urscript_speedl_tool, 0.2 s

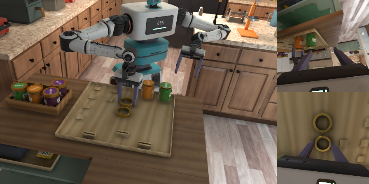R -3 713 1010, 0 100 0, -95 0 32, 70. L 300 589 1126, -32 47 -82, 93 0 -36, 95. Base. Camera 1636, 4 54 84, 100 -8 0

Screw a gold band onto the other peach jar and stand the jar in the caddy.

speedl(in_tool([0.001, 0.000, -0.049, 0.00, 0.00, 0.00]), a=5) # right
rq_move(134) # right
speedl(in_tool([0.000, 0.000, 0.000, 0.00, 0.00, 0.00]), a=5) # left
rq_move(66) # left
set_base([0.000, 0.000, 0.00])
